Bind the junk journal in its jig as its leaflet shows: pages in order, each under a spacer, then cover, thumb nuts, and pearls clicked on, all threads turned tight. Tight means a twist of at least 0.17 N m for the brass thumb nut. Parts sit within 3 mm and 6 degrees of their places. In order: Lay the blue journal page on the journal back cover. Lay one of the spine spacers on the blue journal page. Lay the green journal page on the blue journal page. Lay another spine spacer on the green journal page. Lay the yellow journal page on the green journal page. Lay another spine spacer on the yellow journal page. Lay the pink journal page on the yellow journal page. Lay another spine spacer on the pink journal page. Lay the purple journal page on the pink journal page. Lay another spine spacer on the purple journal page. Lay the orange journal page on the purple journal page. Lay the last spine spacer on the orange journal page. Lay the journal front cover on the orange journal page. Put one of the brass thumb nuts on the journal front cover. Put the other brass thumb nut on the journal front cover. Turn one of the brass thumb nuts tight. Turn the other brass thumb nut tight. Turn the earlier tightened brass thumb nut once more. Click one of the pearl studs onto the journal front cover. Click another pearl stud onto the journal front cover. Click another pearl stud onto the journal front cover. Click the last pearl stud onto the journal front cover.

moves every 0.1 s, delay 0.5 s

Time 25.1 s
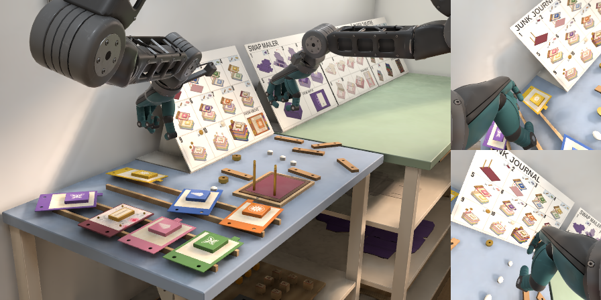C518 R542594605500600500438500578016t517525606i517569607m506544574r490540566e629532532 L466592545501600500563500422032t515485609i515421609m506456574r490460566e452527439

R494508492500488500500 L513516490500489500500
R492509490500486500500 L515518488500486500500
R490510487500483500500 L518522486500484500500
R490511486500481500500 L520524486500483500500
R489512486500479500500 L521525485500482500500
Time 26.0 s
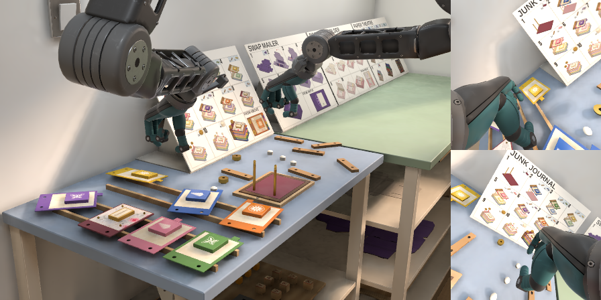C518 R538598600500600500423500563016t517525606i517569607m506544574r490540566e634531541 L472600540501600500577500436032t515485609i515421609m506456574r490460566e463531438

R489511486500480501500 L515517489500487500500
R488512486499480500500 L509512492500491500500
R489512486499480500500 L505508495500494500500
R490512486500479500500 L503504498
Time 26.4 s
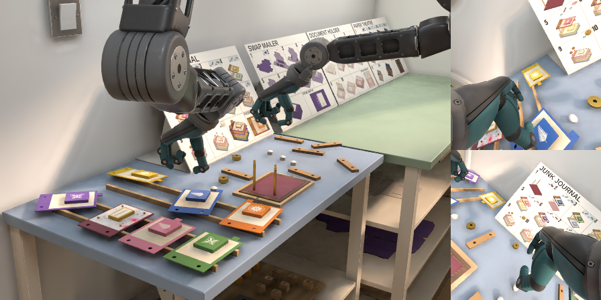C518 R533602595500600500408500538016t517525606i517569607m506544574r490540566e637530555 L480611534501600501591500458032t515485609i515421609m506456574r490460566e477535438

R490512486500479500500
R489512487499480500500
R488512486499480500500
R489512485500480500500
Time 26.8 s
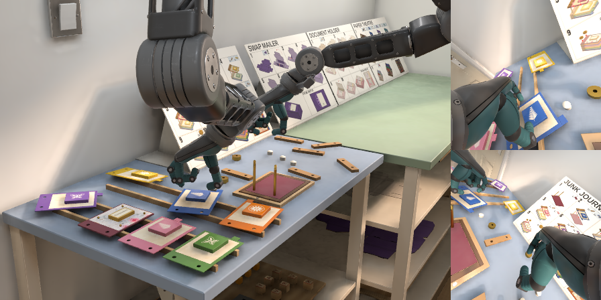C518 R528607589500600500401500511016t517525606i517569607m506544574r490540566e636530570 L486618529500600501597500476032t515485609i515421609m506456574r490460566e487537439

R489511485500480500500
R489511486499480500500
R488511486499480500500
R488512486500480500500
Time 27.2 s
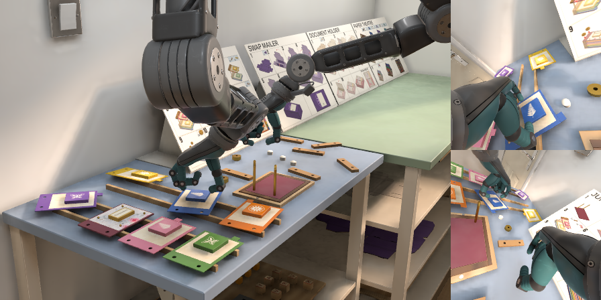C518 R524612583500600500402500482016t517525606i517569607m506544574r490540566e631530582 L487619528500600501598500479032t515485609i515421609m506456574r490460566e488537440

R489512486500480500500
R490510488500482500500
R492508490499486500500
R495506493499490500500
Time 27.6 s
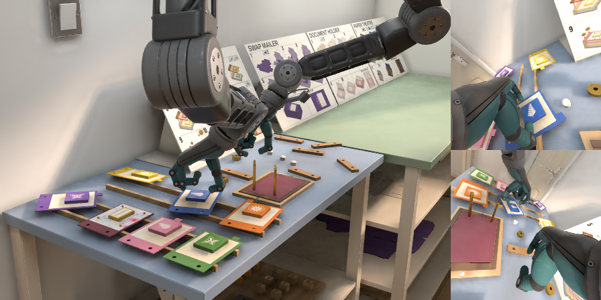C518 R519617577500600500411500455016t517525606i517569607m506543574r490540566e622532590 L487619528500600501598500479032t515485609i515421609m506456574r490460566e488537440

R497504495500494500500
R498501498500497500500
hold
hold
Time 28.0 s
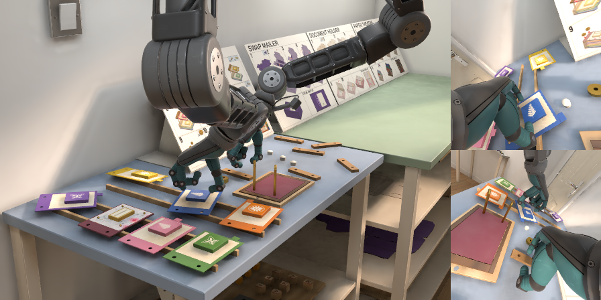C518 R515621572499600500427500432016t517525606i517569607m506544574r490540566e612535593 L487619528500600501598500479032t515485609i515421609m506456574r490460566e488537440

hold
L499505500
L499510500499499500500
L499511500
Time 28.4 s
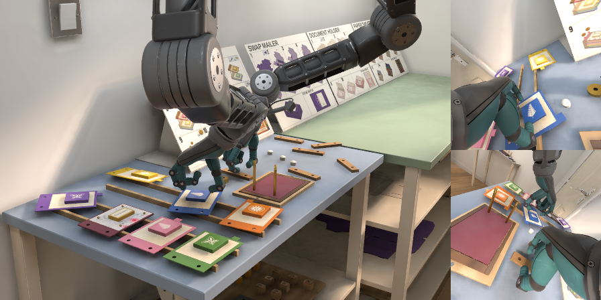C518 R513623569499600500434499425016t517525606i517569607m506544574r490540566e607536594 L487619528500600501598500479032t515485609i515421609m506456574r490460566e488537440

L500509500
L500507500
L500505500
hold
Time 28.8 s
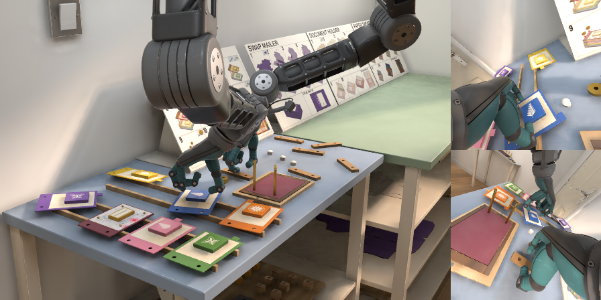C518 R513623569499600500434499425016t517525606i517569607m506544574r490540566e607536594 L487620528500600501598500479032t515485609i515421609m506456574r490460566e488537440

hold
Lt501496498i501505499
hold
hold
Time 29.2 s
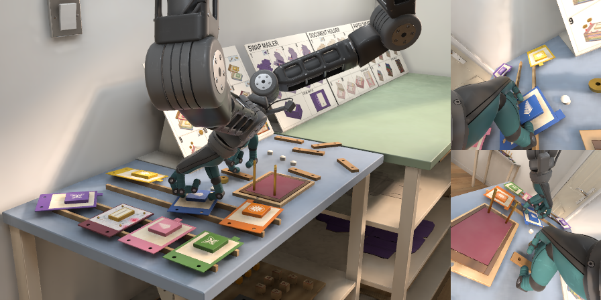C518 R513623569499600500434499425016t517525606i517569607m506544574r490540566e607536594 L487623528500600500598500480032t515485608i515421609m506456574r490460566e489538441

Li500505500
Li500505500
Li500501500
Lt500496499i500502499m500500499r500500499
L500501500t500495499i500503499m500500497r500500497
L500500500
